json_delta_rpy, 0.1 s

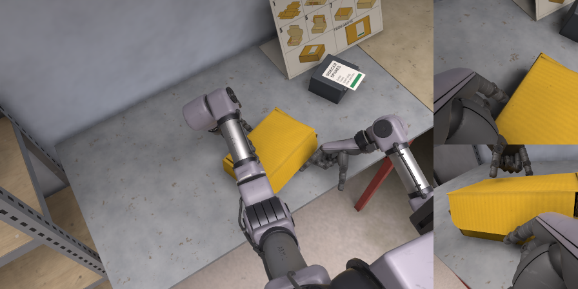R 382 -69 47, -42 58 -69, 86 50 -11, 71, tips 15 -12 123, 26 105 125, 5 43 75, -11 40 66, -27 38 59. L 558 74 88, -56 -43 -71, -83 26 50, 57, tips 15 1 126, 25 -99 127, 5 -44 71, -11 -41 62, -27 -38 56. Base. Camera 52 306 1028, 49 -13 -86, -38 -92 -8

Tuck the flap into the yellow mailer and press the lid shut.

{"right": {"position": {"x": 1.3, "y": 1.6, "z": 7.5}, "grip": 0.77}, "left": {"position": {"x": 1.5, "y": 0.2, "z": 1.8}, "rotation": {"roll": 0.0, "pitch": 2.5, "yaw": -0.8}, "grip": 0.56}}
